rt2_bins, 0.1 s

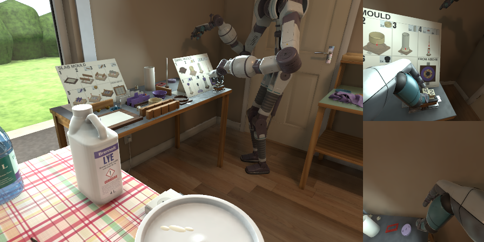R 598 -307 1133, 49 47 -73, 70 -72 1, 25, tips 22 26 153, 22 89 155, 9 54 93. L 417 83 830, -38 -51 -77, -80 60 -1, 6, tips 21 -39 153, 24 -76 155, 9 -55 79. Base. Camera 709 1972 1304, 0 -92 -40, -100 0 1

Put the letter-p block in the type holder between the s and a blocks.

0 128 128 128 128 128 128 202 128 128 128 128 128 128 128 128 128 128 128 127 128 128 129 255 128 128 128 128 128 128 128 128 128 128 128 128
